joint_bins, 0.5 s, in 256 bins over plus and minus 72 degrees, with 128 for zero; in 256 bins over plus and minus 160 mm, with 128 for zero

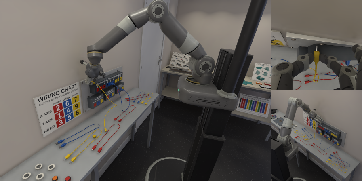R joints -13 43 2 87 -62 52 133, 759 28 1141, 35 -44 -83, -23 -90 38, 10, tips 0 -18 176, 30 95 176, 0 15 178, -30 94 176. Torso joints 951. Base. Camera 250 907 1523, 19 -89 -41, -97 -23 6

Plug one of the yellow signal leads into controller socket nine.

113 124 110 148 101 101 176 0 128 128 128 128 128 128 128 128 128 128 128 128 128 128 128 128
